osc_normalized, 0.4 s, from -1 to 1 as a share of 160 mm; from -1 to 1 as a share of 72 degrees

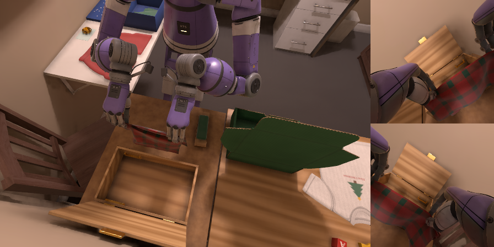R 485 -95 971, 23 3 -97, 97 -1 23, 0, tips 18 40 123, 21 56 125, 3 48 126, -12 47 122. L 483 81 971, 23 2 -97, -97 0 -23, 0, tips 16 -49 121, 21 -62 125, 4 -61 124, -12 -58 122. Base. Camera 733 158 1527, -47 -8 -88, -24 97 3

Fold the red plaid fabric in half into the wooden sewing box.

[0.344, 0.145, 0.354, 0.032, -0.006, -0.001, 1.00, 0.000, 0.000, 0.000, 0.000, 0.000, 0.000, 0.000, 0.000, 0.000, 0.000, 0.000, 0.000, 0.329, 0.153, 0.352, 0.036, -0.002, 0.000, 1.00, 0.000, 0.000, 0.000, 0.000, 0.000, 0.000, 0.000, 0.000, 0.000, 0.000, 0.000, 0.000, 0.000, 0.000, 0.000]
